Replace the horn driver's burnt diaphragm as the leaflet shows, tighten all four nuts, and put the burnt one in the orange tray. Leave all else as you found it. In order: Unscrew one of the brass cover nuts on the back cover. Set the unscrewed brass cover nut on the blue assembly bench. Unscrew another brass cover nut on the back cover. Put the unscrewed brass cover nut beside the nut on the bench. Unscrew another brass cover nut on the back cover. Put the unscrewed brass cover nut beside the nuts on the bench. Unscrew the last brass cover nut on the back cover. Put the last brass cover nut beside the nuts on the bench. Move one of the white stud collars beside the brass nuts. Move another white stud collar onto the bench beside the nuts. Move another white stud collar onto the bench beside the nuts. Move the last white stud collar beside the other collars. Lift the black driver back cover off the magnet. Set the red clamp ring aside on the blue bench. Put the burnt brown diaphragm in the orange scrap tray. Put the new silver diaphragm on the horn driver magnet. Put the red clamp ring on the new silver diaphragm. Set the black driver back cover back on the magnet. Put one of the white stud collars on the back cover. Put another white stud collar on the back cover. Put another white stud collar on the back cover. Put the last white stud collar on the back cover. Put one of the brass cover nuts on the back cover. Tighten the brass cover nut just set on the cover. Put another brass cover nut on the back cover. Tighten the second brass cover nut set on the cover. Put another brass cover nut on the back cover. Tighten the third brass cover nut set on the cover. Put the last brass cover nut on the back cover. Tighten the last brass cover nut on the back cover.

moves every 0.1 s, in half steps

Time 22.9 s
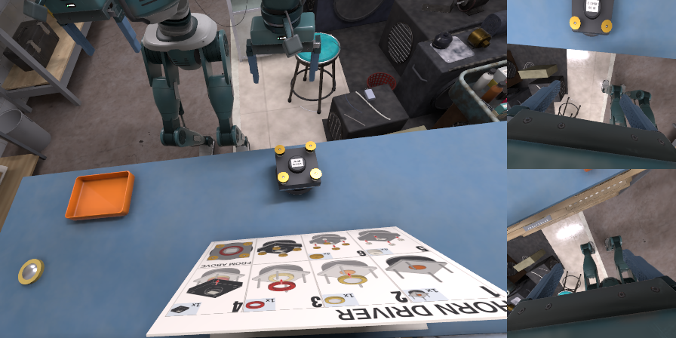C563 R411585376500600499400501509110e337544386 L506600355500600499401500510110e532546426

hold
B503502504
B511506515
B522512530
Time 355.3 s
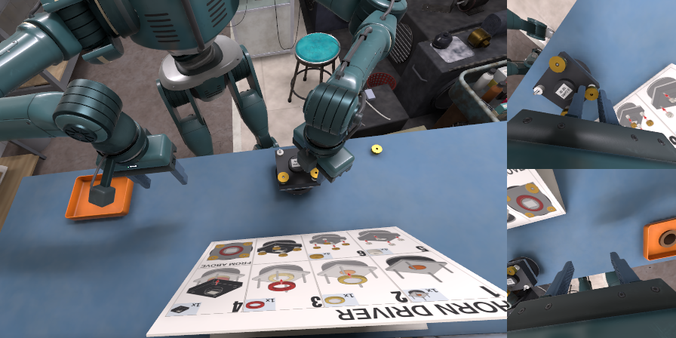C563 R444607300500600498400500495067e370559310 L521626307500600500548500412024e555584373

L500504500500612500500
L500504500500614500500e503488500
L500504500500614500500
L500504500500616500500
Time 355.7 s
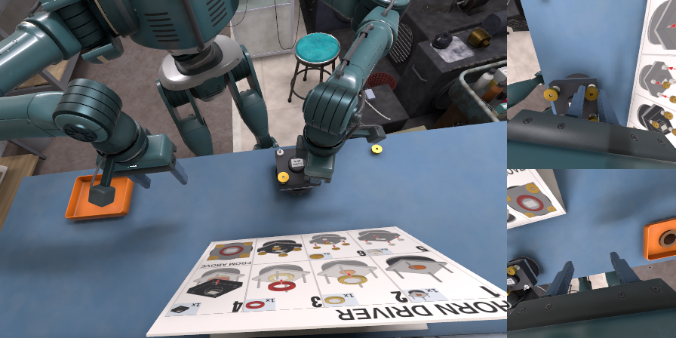C563 R445607300500600498400500495067e370559310 L521626307500600499478499403024e556582373

L500504500500614500500
L500504500500614500500
L500504500500616500500e503490500
L500504500500614500500
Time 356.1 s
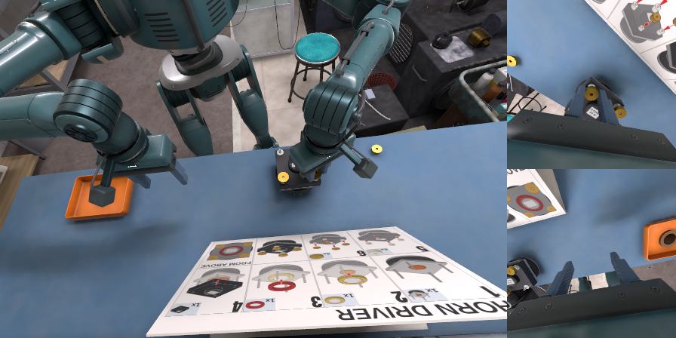C563 R444607300500600498400500495067e370559310 L521626307500600499408500462024e556581374

L500504500500614500500
L500504500500614500500
L500504500500616500500
L500504500502614499500e501492502
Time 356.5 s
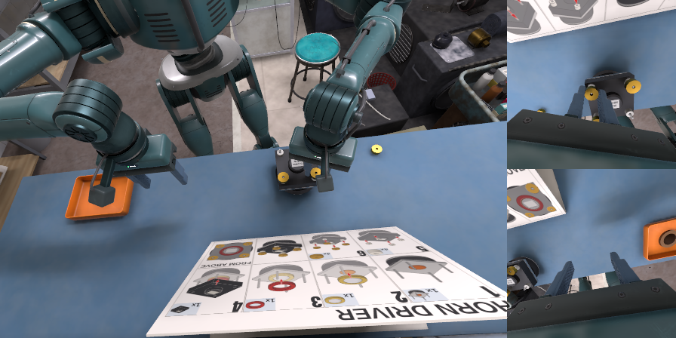C563 R444607300500600498400500495067e370559310 L521626307500600499410500544024e556580374

L500504500502614499500
L500504500500614500500
L500504500500614500500
L500504500502612499500e501492502
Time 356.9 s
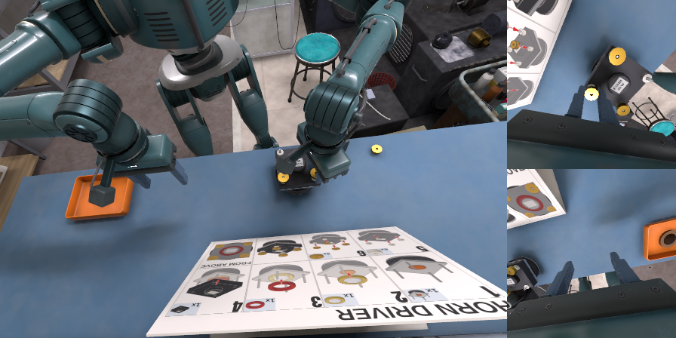C563 R444607300500600498400500495067e370559310 L522626307500600499473501596024e556579374

L500504500502614499500
L500504500500612500500
L500504500500614500500
L500504500500614500500
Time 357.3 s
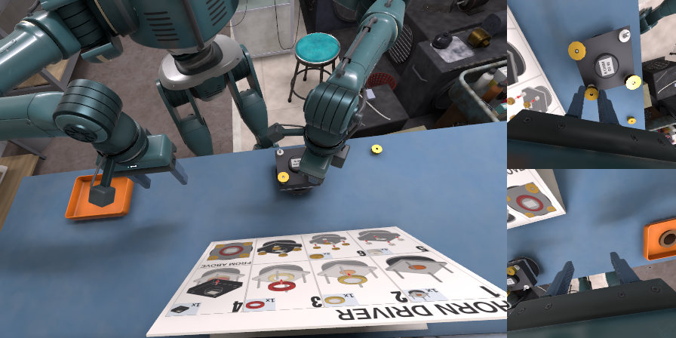C563 R444607300500600498400500495067e370559310 L521626307500600499545501589024e557577374

L500504500500614500500e500490497
L500504500502614499500
L500504500502614499500
L500504500500606500500
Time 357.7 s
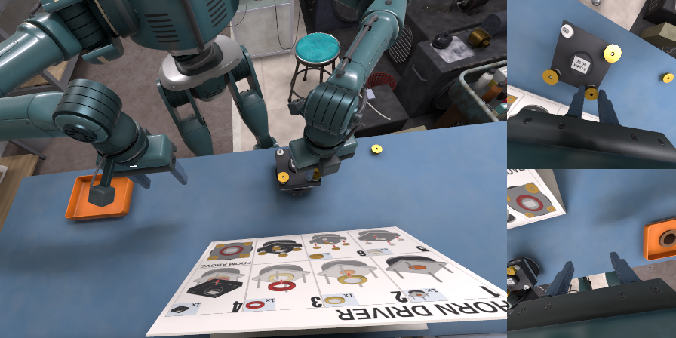C563 R444607300500600498400500495067e370559310 L521626307500600499599500515024e557576374

L500504500500566500500
L500504500500526500500
hold
hold
